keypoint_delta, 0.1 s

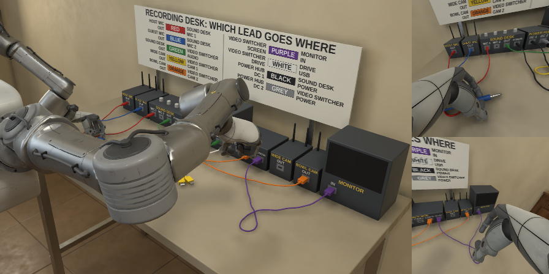R 84 517 926, -5 91 42, 99 0 12, 10, tips 17 32 122, 18 69 124, 7 47 80, -11 43 71. L -415 748 1439, 39 91 -18, -41 0 -91, 0, tips 18 -39 121, 20 -61 122, 7 -47 72, -11 -44 64. Base. Camera 1609, 0 45 89, 100 0 0

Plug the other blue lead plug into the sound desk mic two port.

R500500501505500500496500498t500500500m500500500r500500500 L500490501499499499499500499t501483493i502516491m500499497r500499498 B500500500
